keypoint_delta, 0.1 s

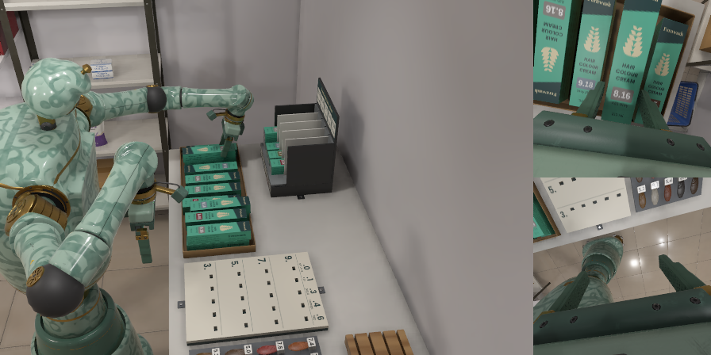R -253 834 894, 0 100 0, 13 0 -99, 110. L -144 1090 1638, -31 95 -5, -15 0 99, 54. Base. Camera 1140, 1 60 80, 100 -1 0

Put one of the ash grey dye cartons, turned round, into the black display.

L500503500507499461495499540 B500500500
